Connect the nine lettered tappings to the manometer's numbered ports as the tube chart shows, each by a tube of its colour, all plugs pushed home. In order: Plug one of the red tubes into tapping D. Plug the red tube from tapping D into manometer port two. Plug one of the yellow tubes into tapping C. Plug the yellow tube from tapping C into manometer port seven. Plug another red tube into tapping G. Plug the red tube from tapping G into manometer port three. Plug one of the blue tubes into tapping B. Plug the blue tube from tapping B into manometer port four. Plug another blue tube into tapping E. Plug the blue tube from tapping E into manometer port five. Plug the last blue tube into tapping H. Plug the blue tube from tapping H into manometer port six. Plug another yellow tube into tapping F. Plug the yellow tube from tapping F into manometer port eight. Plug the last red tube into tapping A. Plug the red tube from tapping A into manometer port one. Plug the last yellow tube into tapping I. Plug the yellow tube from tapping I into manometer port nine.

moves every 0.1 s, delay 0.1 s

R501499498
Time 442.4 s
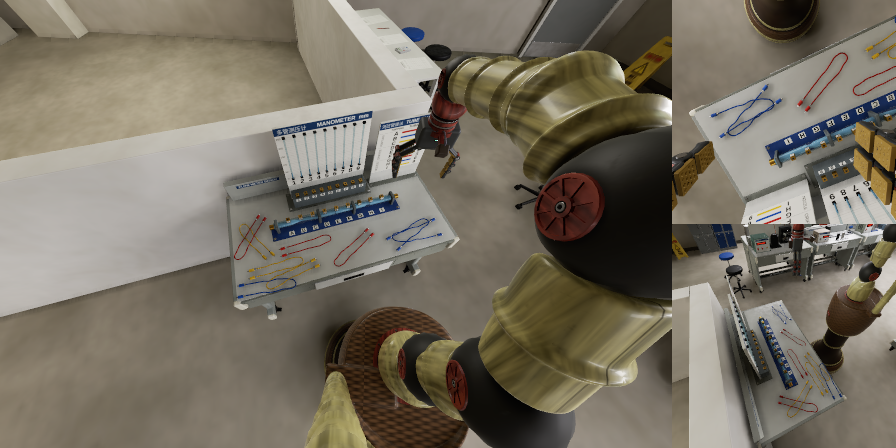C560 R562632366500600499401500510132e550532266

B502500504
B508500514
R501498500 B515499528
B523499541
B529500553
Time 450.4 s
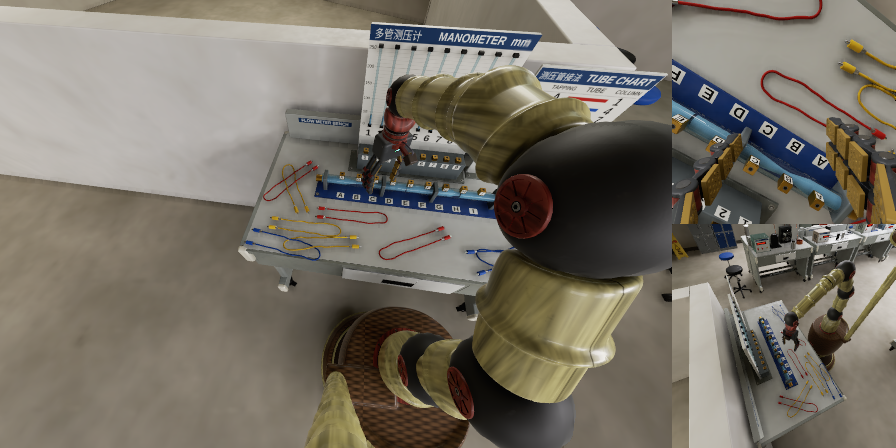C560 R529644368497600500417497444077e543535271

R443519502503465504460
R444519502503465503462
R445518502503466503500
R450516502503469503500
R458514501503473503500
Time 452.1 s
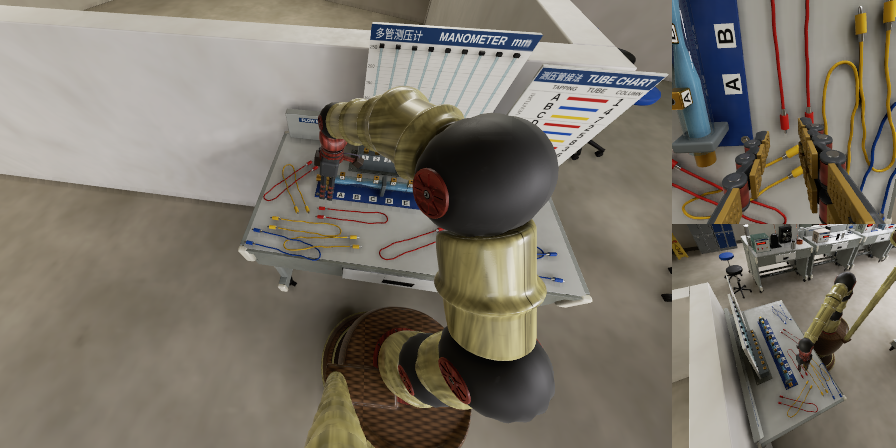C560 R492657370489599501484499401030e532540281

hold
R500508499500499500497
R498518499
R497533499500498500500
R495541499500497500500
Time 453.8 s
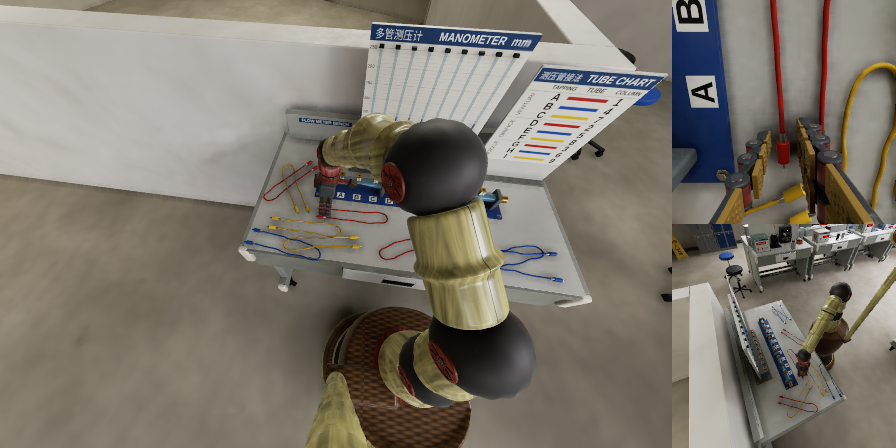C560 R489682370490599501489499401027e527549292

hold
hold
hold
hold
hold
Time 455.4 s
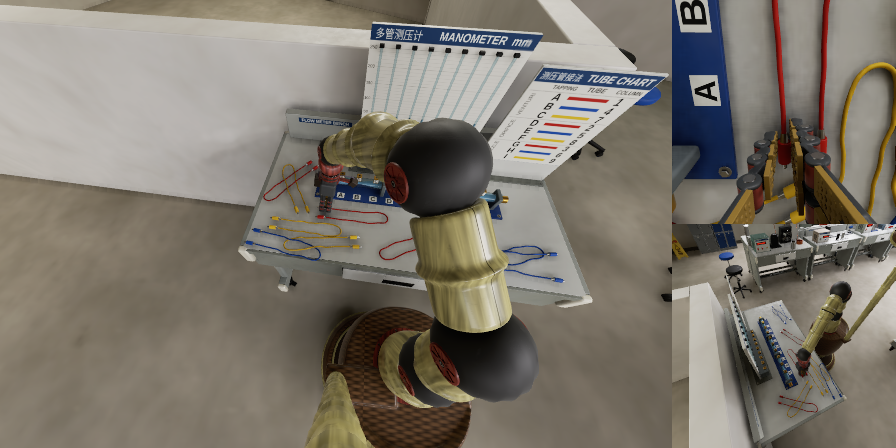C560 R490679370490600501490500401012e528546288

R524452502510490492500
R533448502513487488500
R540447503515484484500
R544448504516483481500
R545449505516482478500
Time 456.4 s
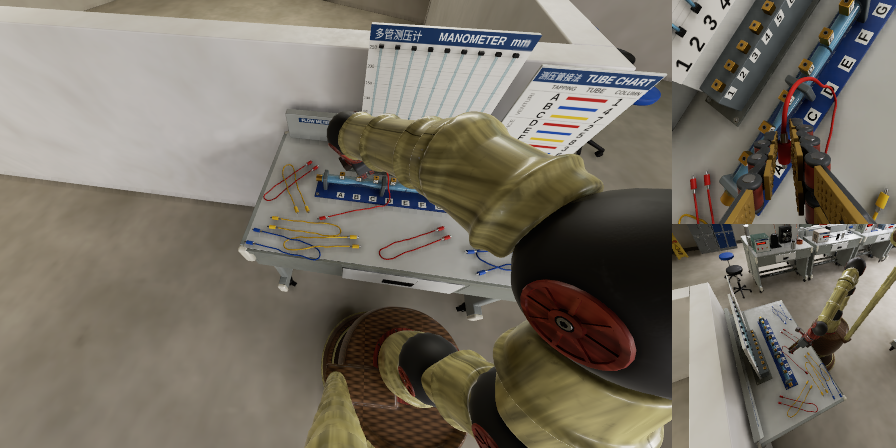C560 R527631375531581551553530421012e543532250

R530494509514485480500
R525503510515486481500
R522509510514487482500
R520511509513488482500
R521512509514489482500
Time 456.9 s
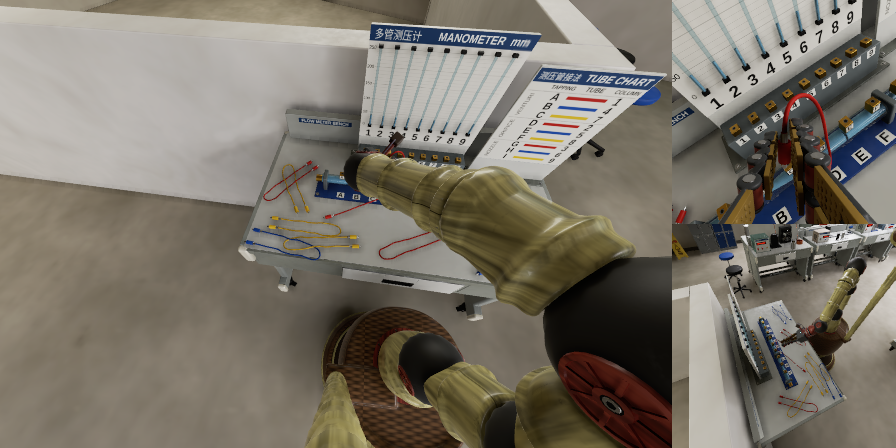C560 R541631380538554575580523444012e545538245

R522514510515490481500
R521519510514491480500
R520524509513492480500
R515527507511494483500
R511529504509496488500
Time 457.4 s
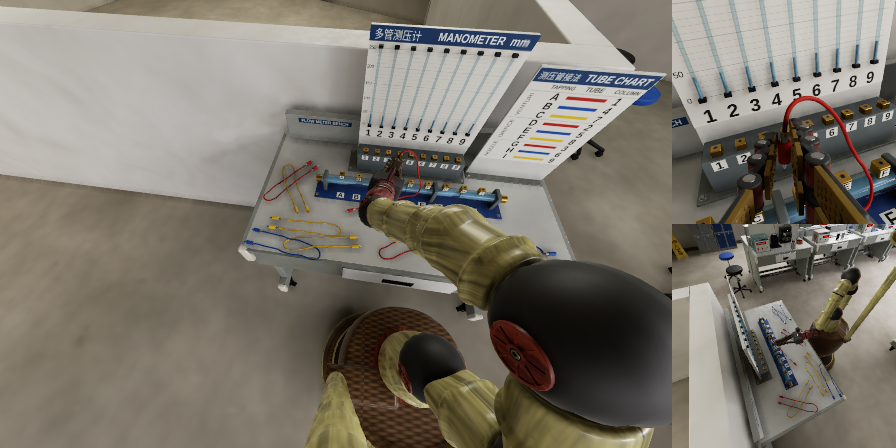C560 R551641386537522590592503461012e543552254

R507525502505498493500
R504518500
R502509499
R501502498
hold
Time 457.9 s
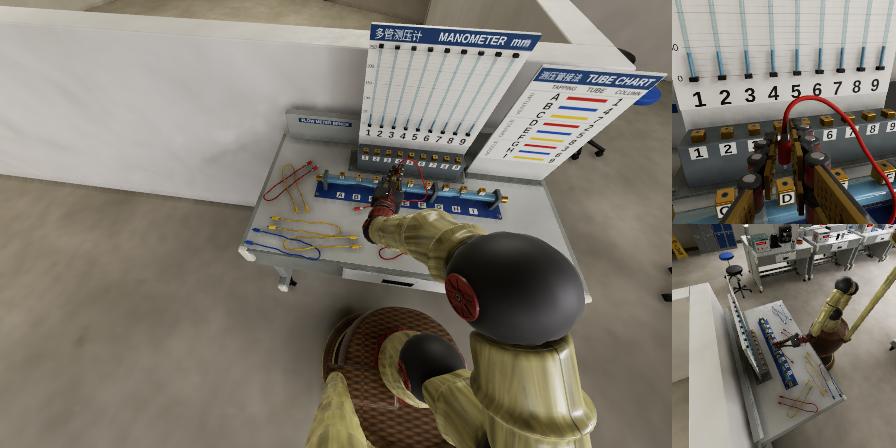C560 R553651387536513592593498464012e542558262

hold
R501504500
R501510500
R501512500
R501509499
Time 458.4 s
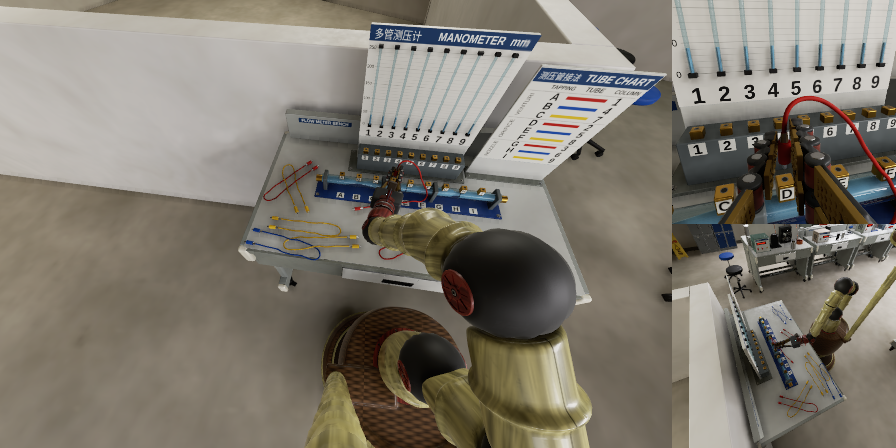C560 R553654387536513592593498463012e541560264

R501505499
R501503499
R501504499e500504503
R501504499e500505503
Re500503502
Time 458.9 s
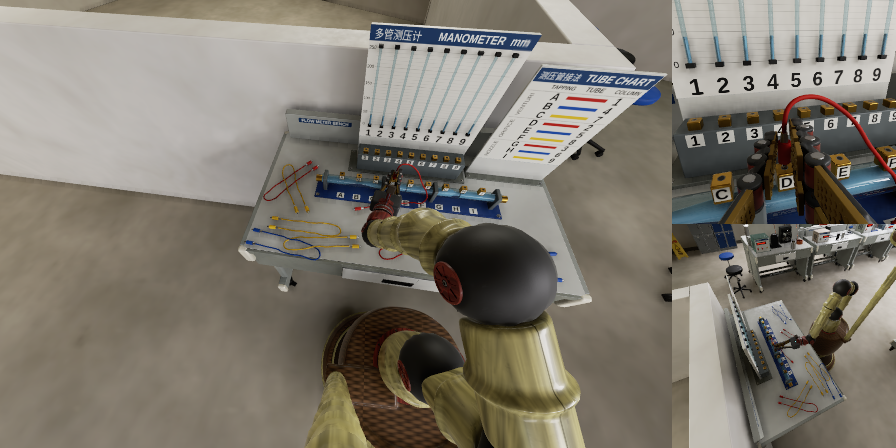C560 R553657387536513592593498464012e541561266

R501502499
hold
hold
R501505498
R501508498
R501510498
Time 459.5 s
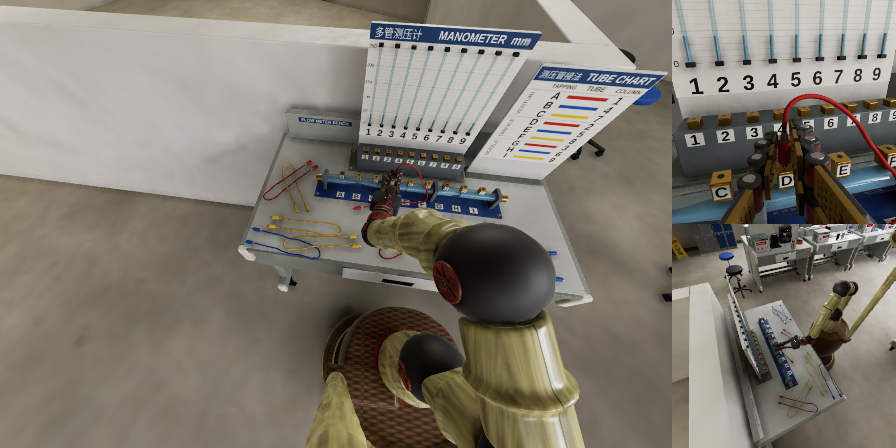C560 R553657388537512592593498463012e541562267

R501511498
R501512498
R501510497
hold
hold
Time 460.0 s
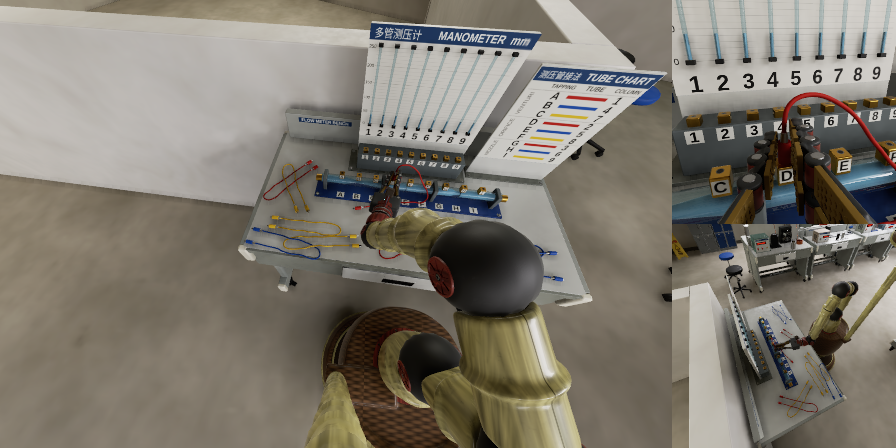C560 R553658388537510593593498463012e540563269

R501504498496500501510
R501498499
R501497499
hold
hold
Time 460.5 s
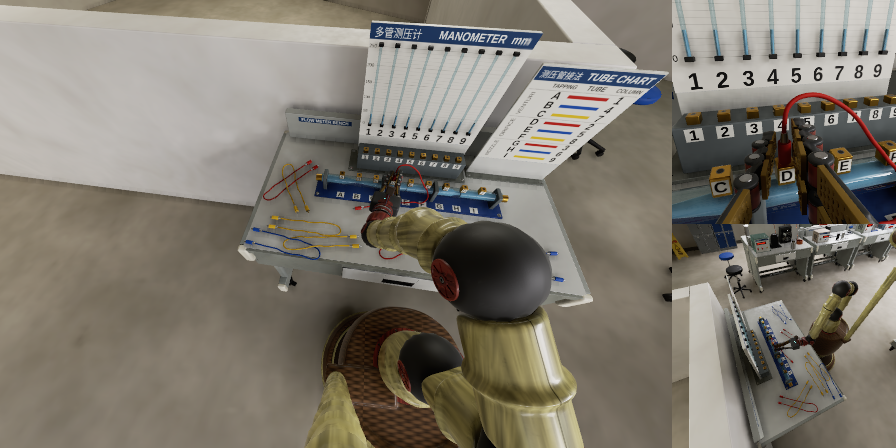C560 R553658387537513592593497463023e541562267

hold
hold
hold
R499495493
R497490487
R494479480
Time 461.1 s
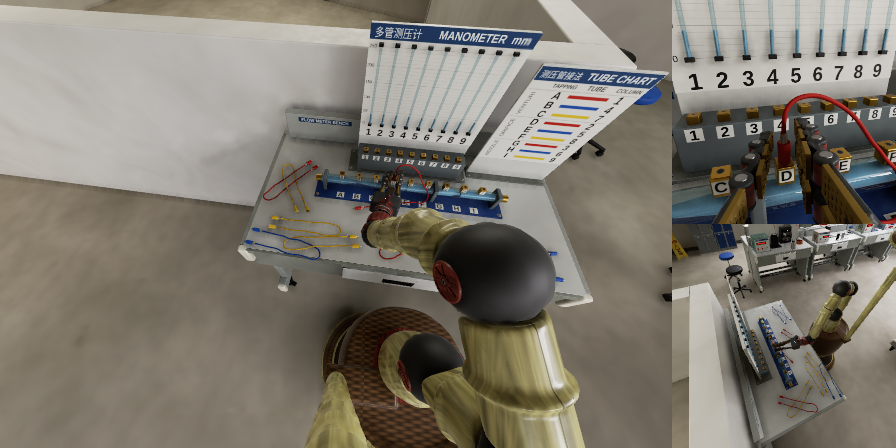C560 R553657385536514592593497464022e541560263

R492470476500500500508
R490463472497500501500
R489461470494500503500
R487466469490501505500
R486476470486502507500
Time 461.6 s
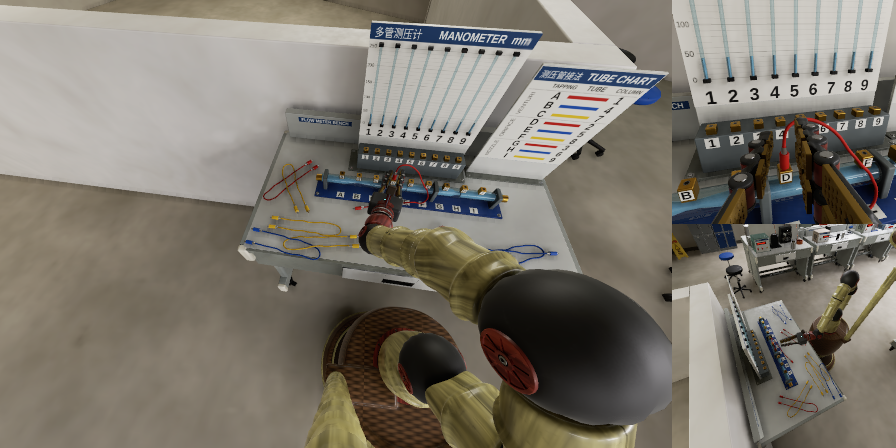C560 R548641372536520591593498464028e547548241

R483489478482505509500
R481500487479507511500
R479510499477511514500
R479515507476513515500
R480516511475513517500
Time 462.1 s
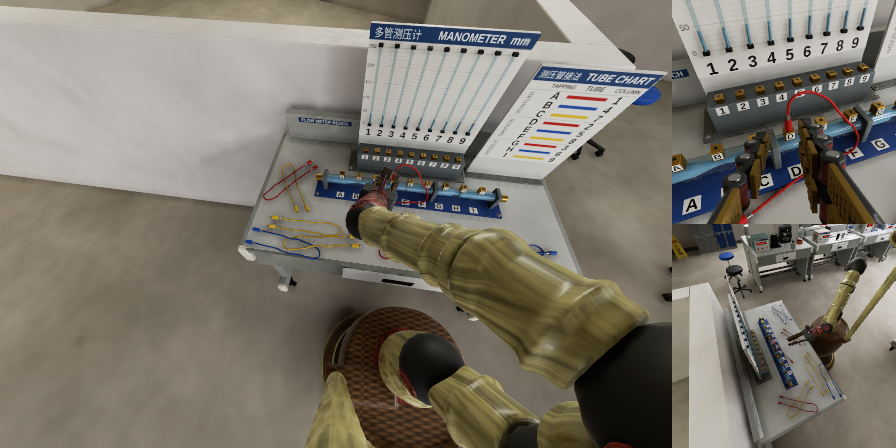C560 R538640365539555574588502452030e546535243

R483515510475511518500
R486511507476510520500
R488510506476508521500
R488509506475508523500
R487510507474508523500
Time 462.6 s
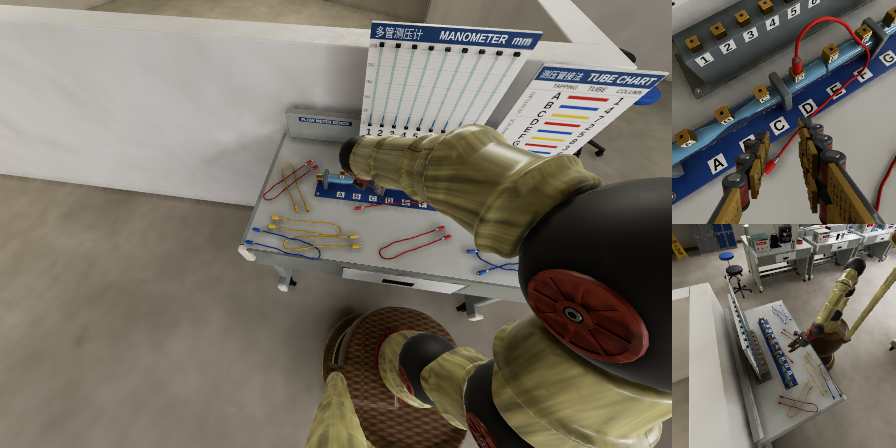C560 R530647369524591535576504436030e541531261

R487509507475508521500
R489508506478507518500
R492505503483505514500
R495502501489503509500
R498500499494502505500
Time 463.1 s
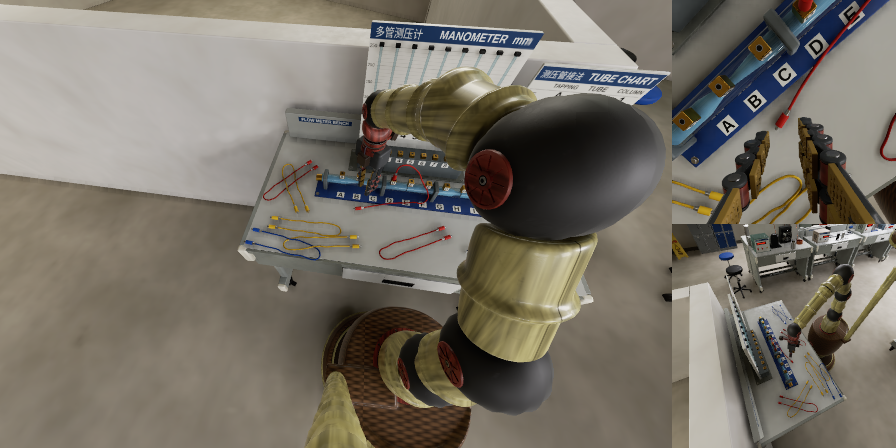C560 R524651371496600497567500426030e541535280

hold
hold
hold
R502509499500507500497
R502521498500515500500
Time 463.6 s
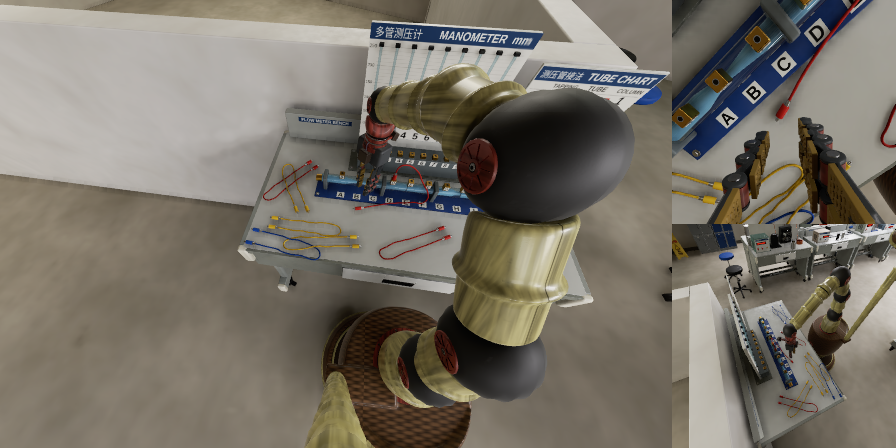C560 R524652372493600494565500424030e541536283

R503537497500526501500
R503547496500533501500
R504549496500532501500
R503542496500526501500
R502529497500516501500
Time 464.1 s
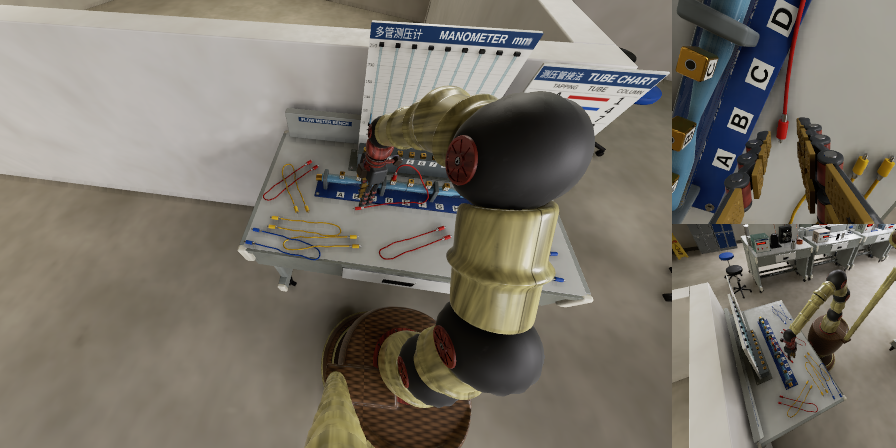C560 R525673370490599497523499403027e541541290

R501518498
R501510499
R501506499
R501502499
hold
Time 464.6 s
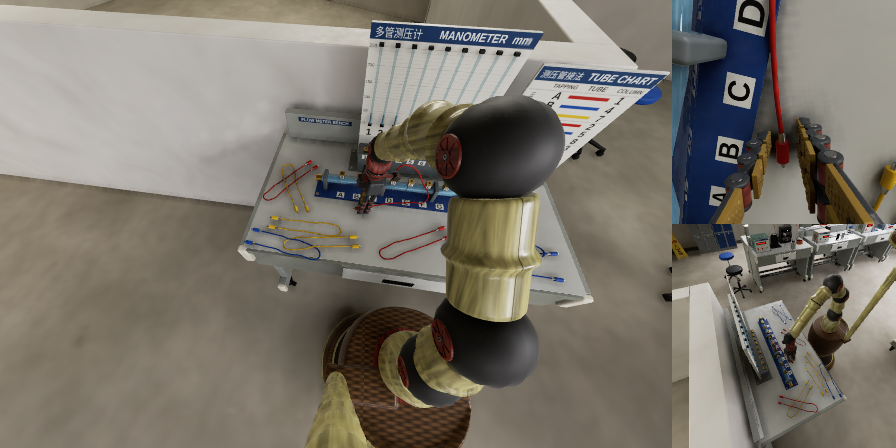C560 R525681370489599498514499401027e541543293

hold
R501500499500501500473
hold
hold
hold
hold
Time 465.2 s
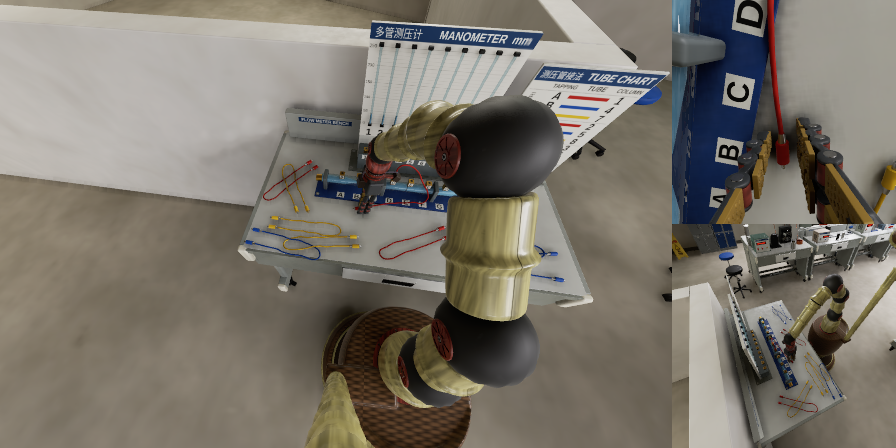C560 R525682370490599497512499401022e541544293

R500499500
hold
hold
hold
hold
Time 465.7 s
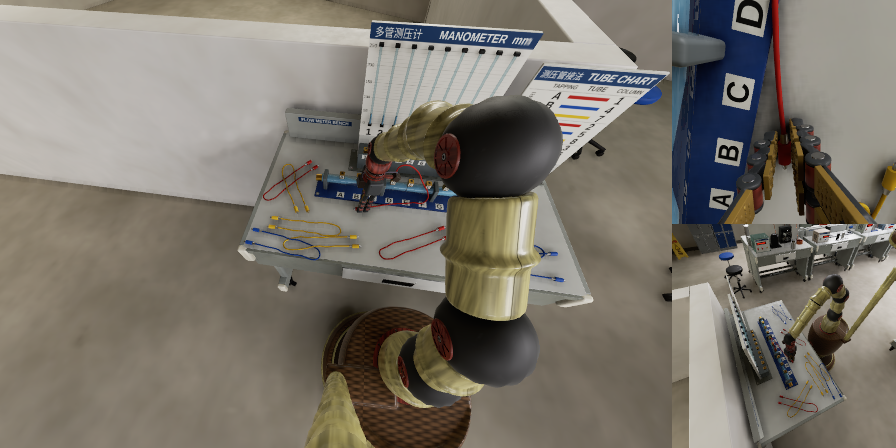C560 R525682370489599498513499401013e541544293

hold
hold
R501491499501499500500
R501481500502499499500
R502468504505497496500
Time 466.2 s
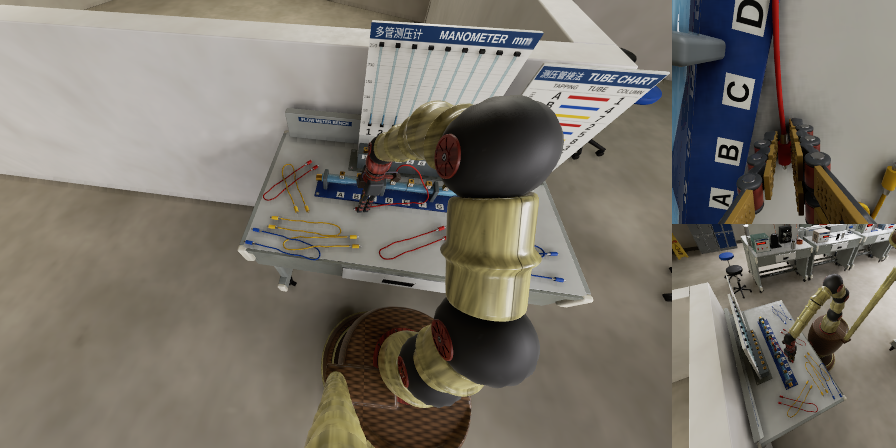C560 R525680370490599498513500401012e541542290

R504459508508494492500
R506450515514490487500
R508445520519488481500
R509443524522486476500
R510445527523484472500
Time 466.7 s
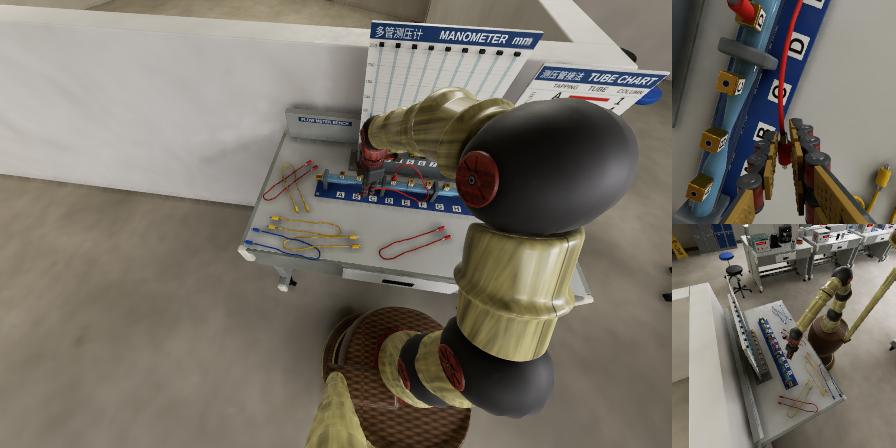C560 R528657378510597521530517406012e539534273

R511445529522484470500
R510445529521485469500
R510449530521486469500
R510457531520485470500
R510472534518484474500
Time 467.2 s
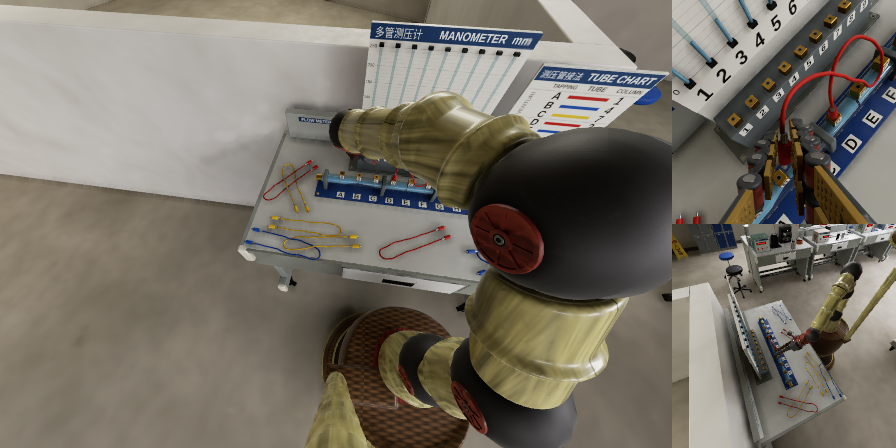C560 R533631393544567559565522427012e537533266

R511487535516482477500
R512502536515481481500
R511513535514480483500
R510523533512482484500
R509528530512484485500
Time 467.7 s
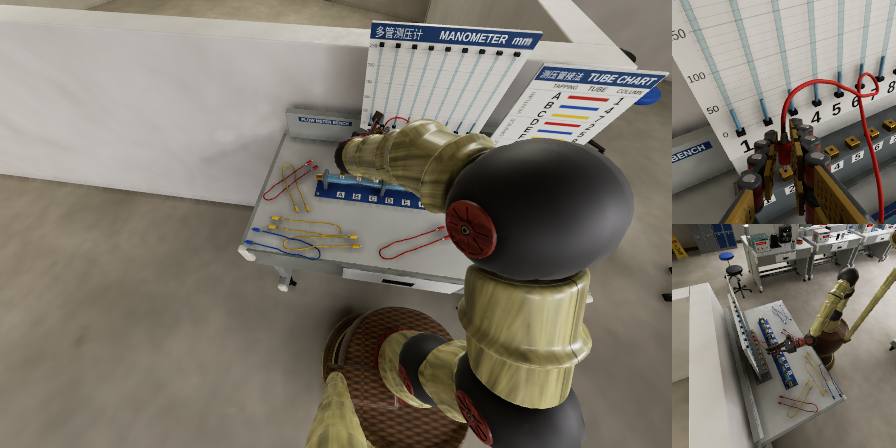C560 R538629412539533586590509456012e536542276

R507532523510488488500
R505532516508491491500
R504527508505495495500
R503520503
R502511499500499499500
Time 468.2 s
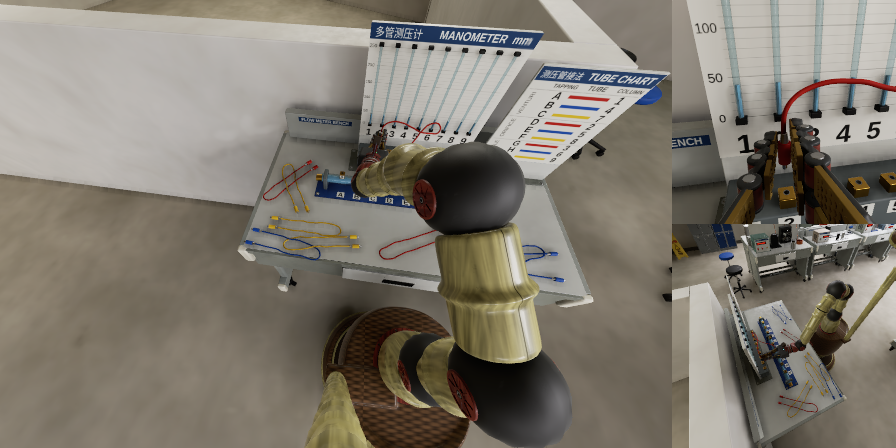C560 R541644421528515595596498472012e536554289

Re499508503
R501500499500500500500
R501499499
hold
R501501499
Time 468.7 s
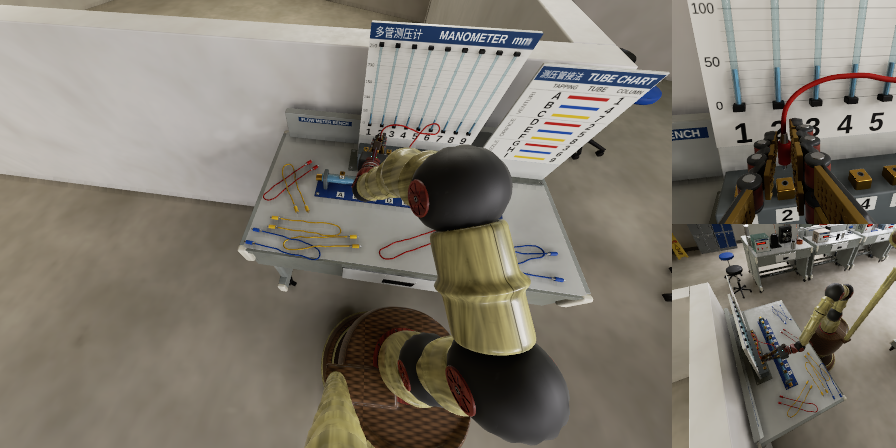C560 R541646421528515595596498472012e536556289

R501506499
R501510499
R501509499
R501507499
R501505499
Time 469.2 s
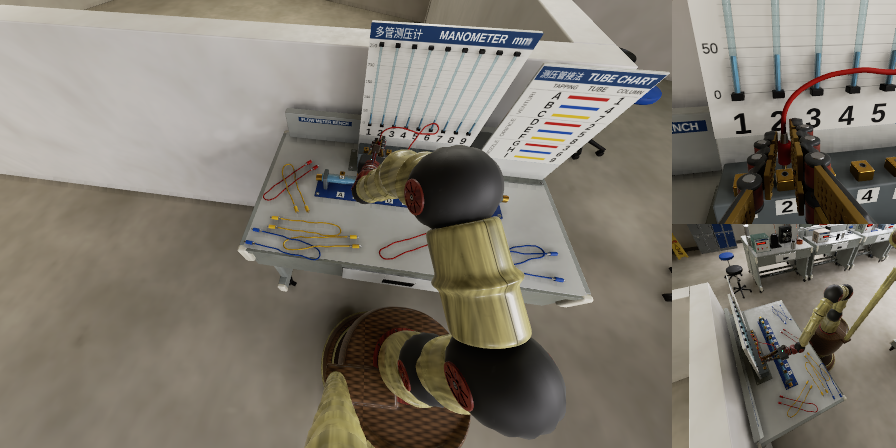C560 R541650421528515595596498472012e536558292

R501504498
R501503499
R501504499
hold
hold
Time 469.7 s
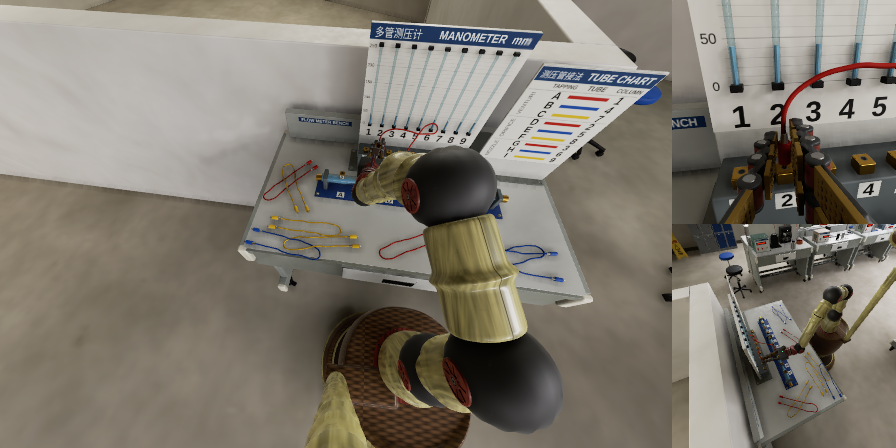C560 R541652422528514595596498472012e535559293

hold
R501505498
R501508498
R501510498
R501511498
R501512498
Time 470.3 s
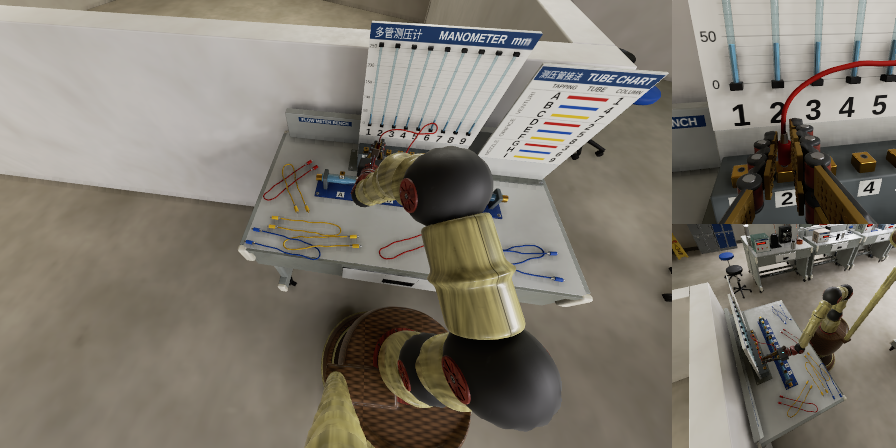C560 R541653422528513595596498472012e535560295

R501513498
hold
hold
R501504499497500500510
R501499499
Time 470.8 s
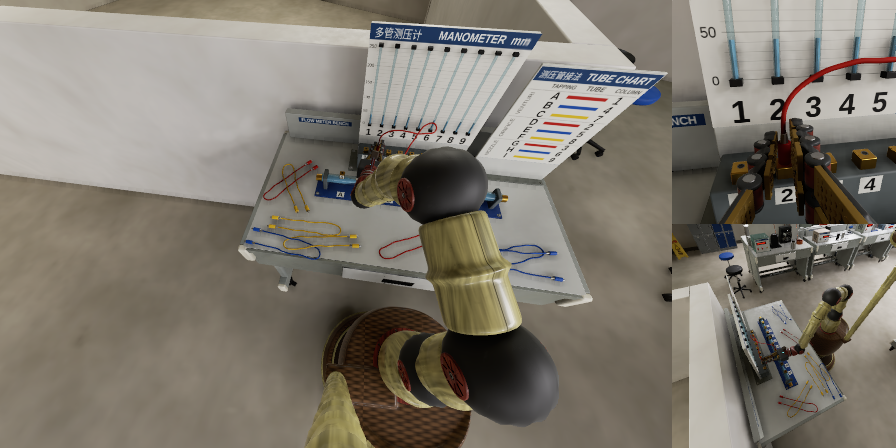C560 R541654422528512595596498472012e535561296

R501498499498500501500
R501497499
hold
hold
hold
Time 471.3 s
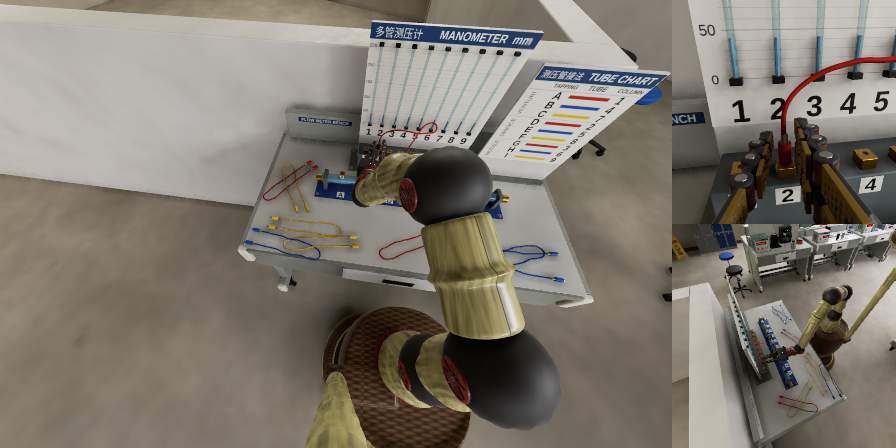C560 R541654421528514595596498472022e535560294

hold
R499495493
R497490486
R495478477
R493468471499500500508
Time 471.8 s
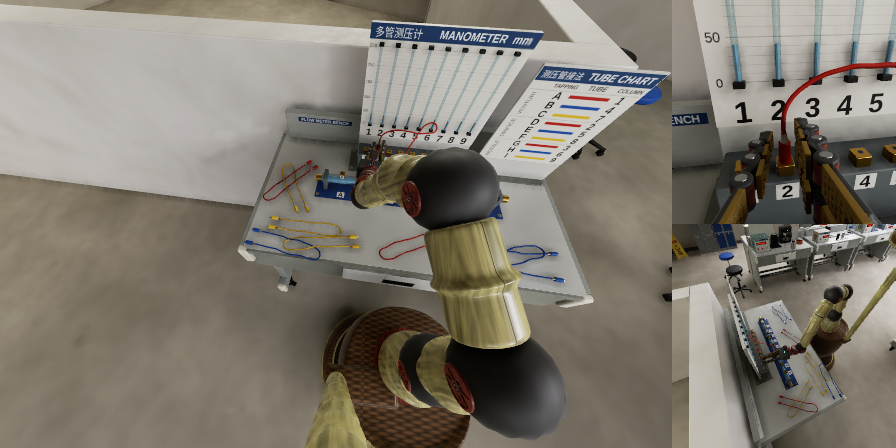C560 R540650416528514595596498472022e535556288

R491459465496500501500
R489457459492500502500
R488459454488500504500
R487466450485500505500
R486472449482500505500
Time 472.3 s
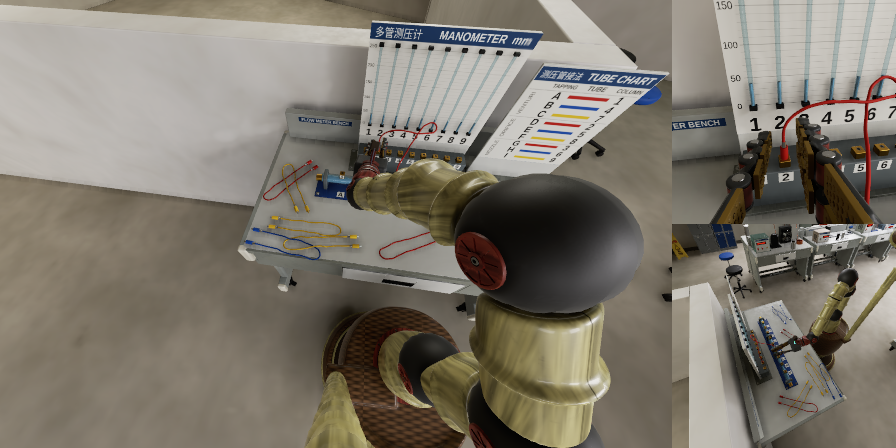C560 R534631395527530592596498472031e540539259

R486476450481500505500
R486479453481500505500
R486482454482500506500
R485483454481500506500
R484484454480501507500
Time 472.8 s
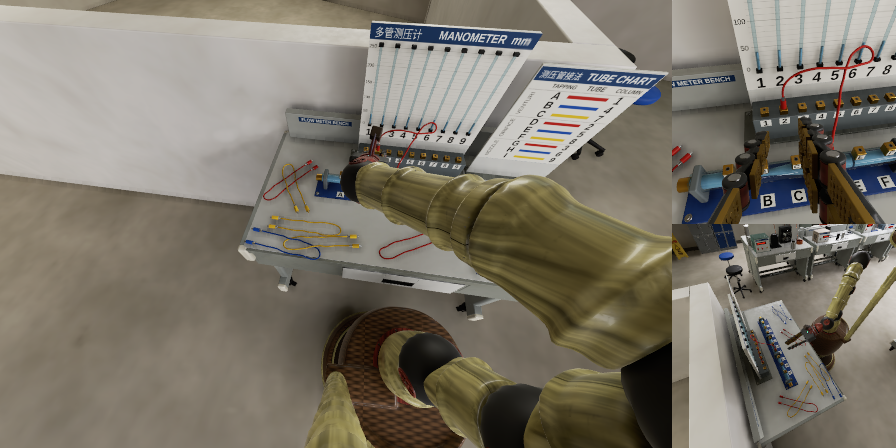C560 R526621371523559577596498473030e549528235

R476487458479504511500
R465490464478508516500
R452494477478515521500
R442498488478522525500
R436503497478527526500
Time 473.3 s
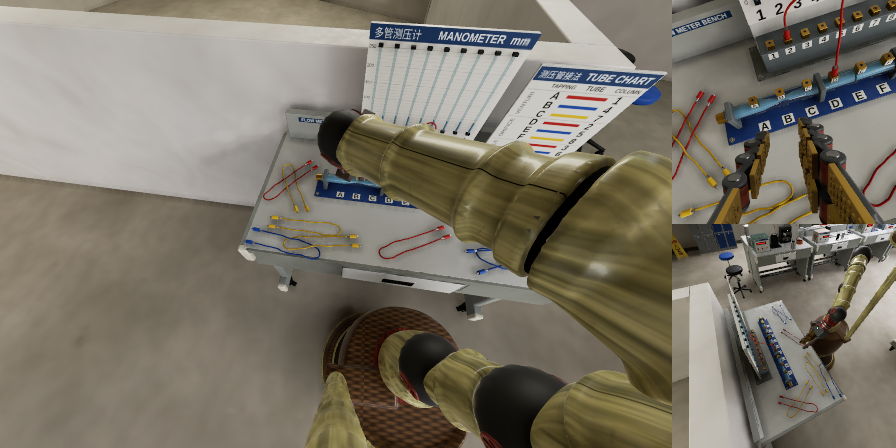C560 R506617356512587547586514452030e549525238

R435507501478530524500
R438516502481530520500
R441525502484529517500
R446536502487527513500
R450544503489526510500
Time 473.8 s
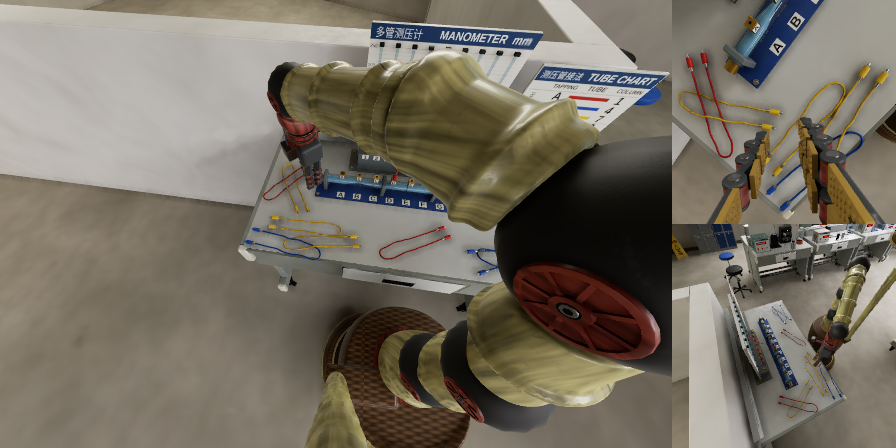C560 R475627357498599516544515411030e533528262

R451550503490526508500
R452550502491526507500
R457545502492523506500
R463539501493520505500
R473528501495515504500
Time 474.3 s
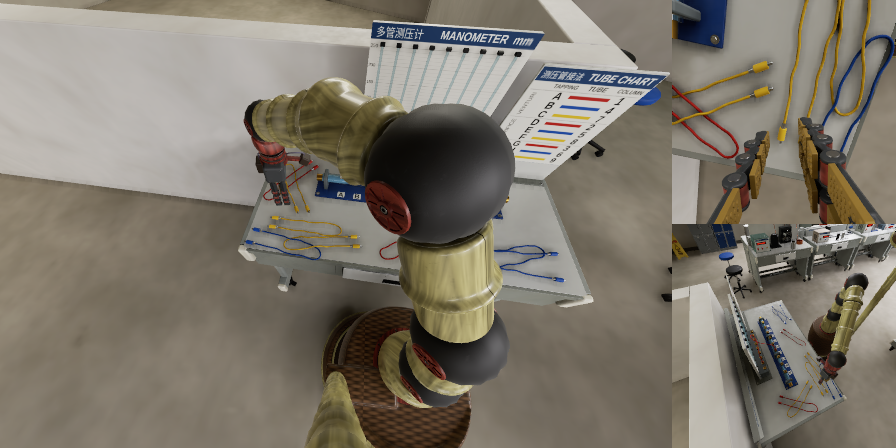C560 R453651358492600502502502400030e517538280

R482518500497510503500
R492508500
hold
hold
hold
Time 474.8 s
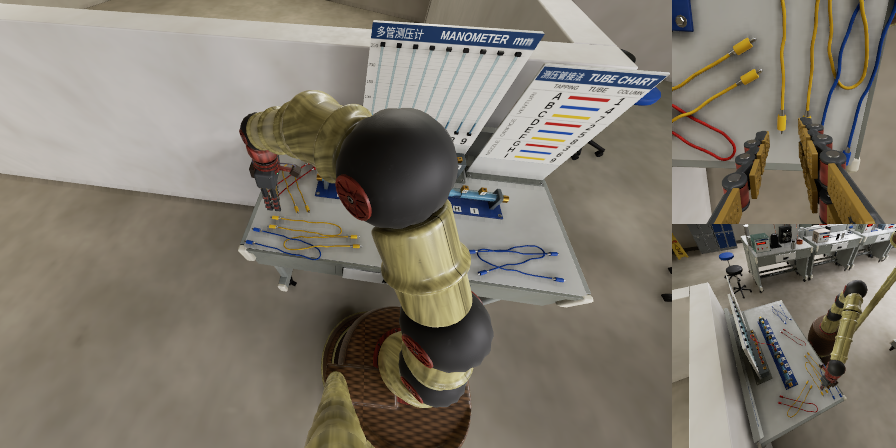C560 R448656359490599500494499400030e513541284

R499511500500502500497
R497525500500504500500
R495542500499505500500
R494548501500506501500
R497543500
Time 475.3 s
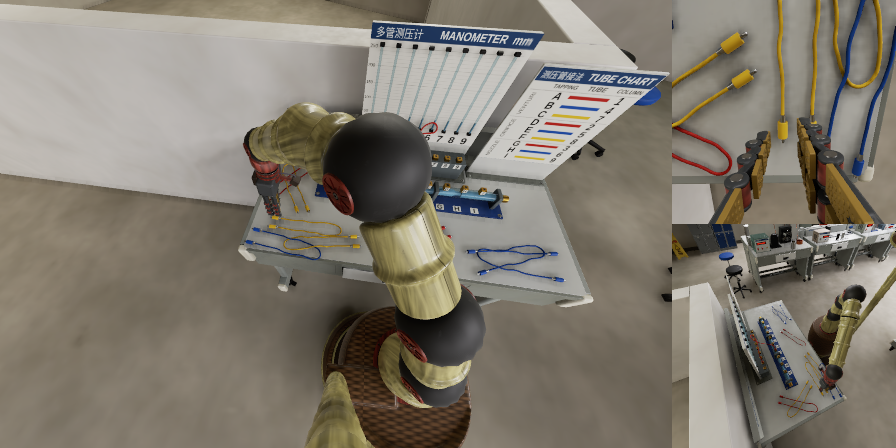C560 R446672359490599500487498401027e508546290

R499529499501502500500
R501515498501501500500
R501508498
R501502499
hold
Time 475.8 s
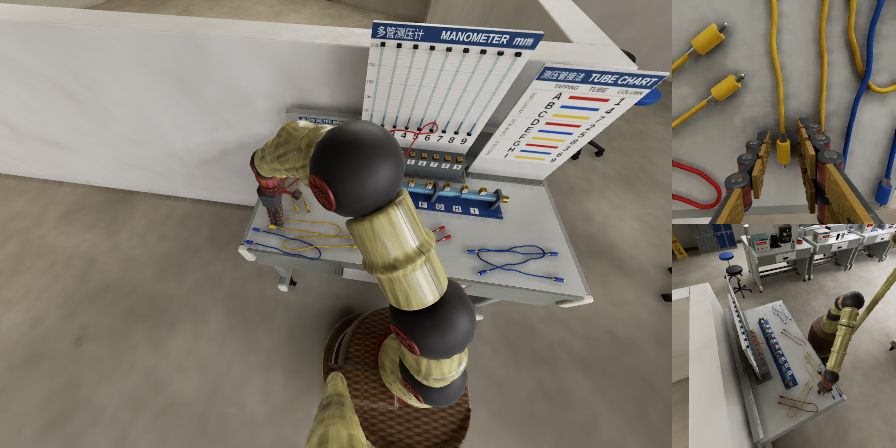C560 R445681359490599501485499401027e506550292

hold
R500501499
R500502499
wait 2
R500502500500500501473
hold
